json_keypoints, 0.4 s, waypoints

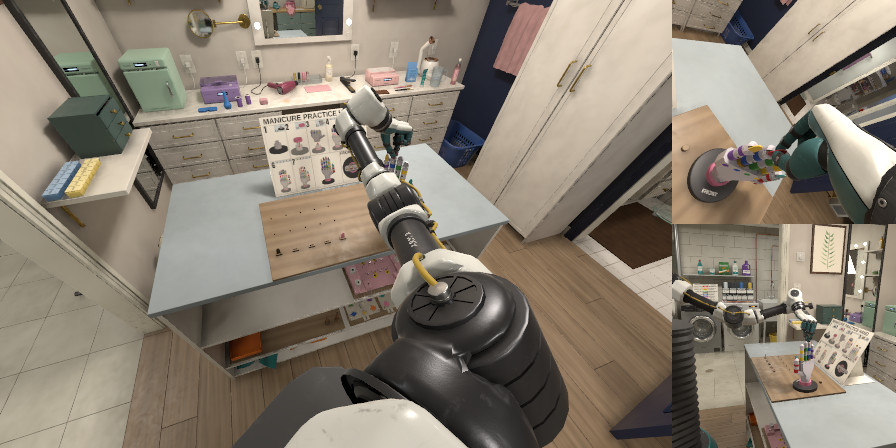R 392 -731 247, -22 -12 -97, -14 -98 16, 0, tips 18 40 123, 17 52 125, 6 45 63, -10 43 56, -22 42 51. Base. Head -48 46. Camera 55 -66 677, 45 -51 -73, -74 -67 1
{"arm": {"points": [418.0, -716.6, 362.8, 393.2, -721.6, 245.1, 390.4, -741.2, 248.2], "thumb": [17.5, 39.7, 123.5], "index": [17.0, 51.6, 125.1], "middle": [6.3, 44.6, 63.3], "ring": [-10.5, 42.8, 55.6], "little": [-22.0, 41.8, 50.7]}, "base": [0.0, 0.0, 0.000], "head": [-0.836, 0.799]}

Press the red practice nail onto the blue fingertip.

{"arm": {"points": [419.4, -716.7, 363.1, 394.3, -721.3, 245.4, 391.6, -740.8, 248.4], "thumb": [18.5, 47.8, 121.4], "index": [19.0, 40.8, 121.1], "ring": [-10.7, 43.0, 55.2], "little": [-21.5, 41.7, 50.7]}, "base": [0.1, 0.0, 0.000], "head": [-0.833, 0.799]}
